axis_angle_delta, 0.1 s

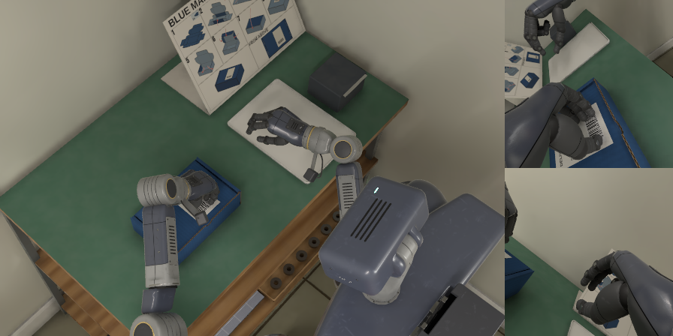R 536 -267 137, 68 19 -71, 68 18 71, 21, tips 15 29 125, 24 64 125, 6 65 126, -10 40 66, -21 39 60. L 517 -49 83, 1 0 -100, 0 100 0, 30, tips 15 -24 125, 21 -69 126, 4 -69 125, -12 -70 122, -27 -72 109. Base. Camera -93 506 1604, 33 -40 -85, -75 -66 2

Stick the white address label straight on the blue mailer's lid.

right position: 0.1 0.0 0.0; rotation: 0.22 0.97 -0.07 0.1; gripper: 2.1; thumb: 0.0 0.0 0.0; index: 0.0 0.0 0.0; ring: 0.0 0.0 0.0; little: 0.0 0.0 -0.1
left position: 0.0 0.1 0.8; rotation: -0.30 0.82 0.49 0.4; gripper: 3.0; thumb: 0.0 0.0 -0.1; index: 0.0 0.0 -0.1; middle: 0.0 -0.1 0.0; little: 0.0 0.0 0.0
base: 0.0 0.0 0.0
